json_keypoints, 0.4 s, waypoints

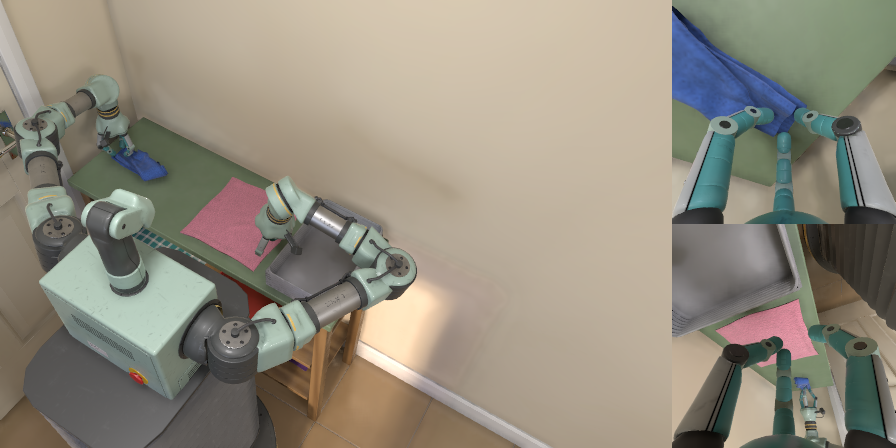R 405 -38 166, 10 29 -95, -62 77 17, 24, tips 0 -10 147, 34 20 147, -9 5 146. L 512 587 27, 0 0 -100, -87 49 0, 28, tips 0 22 147, 19 -11 147, -19 -11 147. Base. Camera -315 -561 1388, 55 26 -79, 51 -86 7
{"right": {"points": [392.2, -73.1, 280.1, 418.2, -54.9, 162.3, 391.0, -21.5, 169.6], "thumb": [0.0, -10.3, 146.8], "index": [34.3, 19.9, 147.1], "middle": [-8.5, 4.7, 146.4]}, "left": {"points": [512.3, 587.4, 146.7, 491.0, 599.1, 26.7, 532.7, 575.4, 26.6], "thumb": [0.0, 22.1, 146.9], "index": [19.1, -11.1, 146.6], "middle": [-18.9, -10.8, 146.6]}, "base": [0.0, 0.0, 0.000]}

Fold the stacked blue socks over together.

{"right": {"points": [391.9, -73.1, 280.2, 417.7, -54.8, 162.5, 390.9, -21.7, 169.6], "thumb": [0.0, -10.5, 146.8], "index": [34.0, 19.6, 147.0], "middle": [-8.7, 4.8, 146.6]}, "left": {"points": [511.1, 586.9, 133.2, 490.2, 599.4, 13.3, 531.9, 575.5, 13.1], "thumb": [0.0, 22.2, 146.9], "index": [18.8, -10.9, 147.1], "middle": [-19.3, -10.9, 146.8]}, "base": [0.0, 0.1, 0.000]}
